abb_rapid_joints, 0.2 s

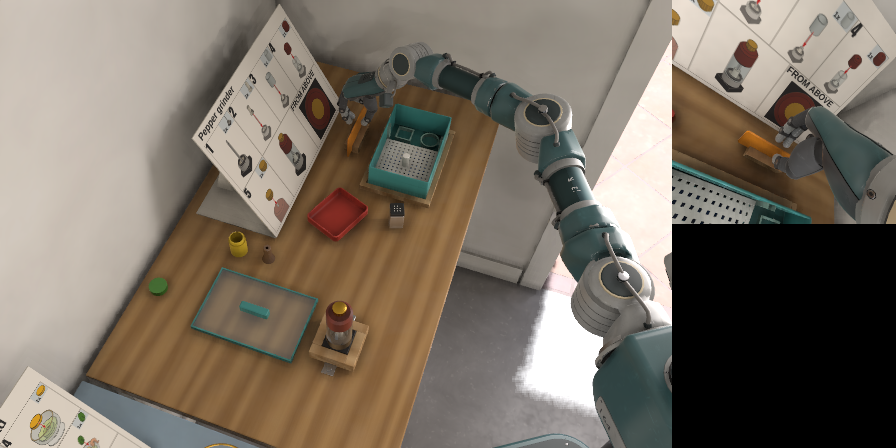R joints 86 100 -101 43 121 -46 -32, 274 -833 75, 1 0 -100, 82 -57 1, 18, tips 15 31 124, 24 63 125, 7 63 125, -10 40 67, -22 39 60. Torso joints 604. Base. Camera 570 196 1205, -13 -55 -82, -97 23 0
MoveAbsJ [86.5,99.6,-101.4,43.3,120.6,-46.4,-31.7], vmax, fine, tool0;
g_MoveTo 17.6;
Set_thumb [15.2,30.6,124.3];
Set_index [23.9,63.3,125.3];
Set_middle [6.5,63.0,125.3];
Set_ring [-9.9,40.2,66.6];
Set_little [-21.7,39.0,59.9];
Set_torso [604.2];
Set_base [0.0,0.0,0.0];

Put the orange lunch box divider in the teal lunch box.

MoveAbsJ [86.9,98.9,-105.0,42.3,124.6,-45.0,-34.2], vmax, fine, tool0;
g_MoveTo 8.5;
Set_thumb [15.6,35.4,123.2];
Set_index [23.4,61.9,124.8];
Set_middle [6.5,61.6,124.8];
Set_ring [-9.9,40.4,65.9];
Set_little [-21.1,39.1,58.9];
Set_base [-0.1,0.0,0.0];
